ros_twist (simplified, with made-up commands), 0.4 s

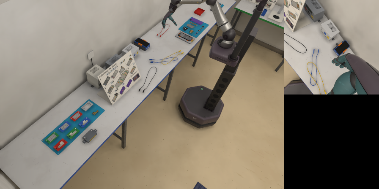R 565 193 410, -49 -4 -87, 86 16 -49, 96, tips 15 -12 123, 21 106 124, 4 106 125, -13 107 122, -28 104 102. Base. Camera 35 1874 1612, 24 -56 -79, -87 -48 8

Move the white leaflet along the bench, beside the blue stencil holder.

twist: {linear: {x: 0.010, y: 0.000, z: -0.005}, angular: {x: 0.05, y: 0.00, z: -0.04}}
gripper: {position: 0.096}
thumb: {thumb_x: 0.000, thumb_y: 0.000, thumb_z: 0.000}
index: {index_x: 0.000, index_y: 0.000, index_z: 0.000}
middle: {middle_x: 0.000, middle_y: 0.000, middle_z: 0.000}
ring: {ring_x: 0.000, ring_y: 0.000, ring_z: 0.000}
little: {little_x: 0.000, little_y: 0.000, little_z: 0.000}
cmd_vel: {linear: {x: 0.000, y: 0.000}, angular: {z: 0.000}}
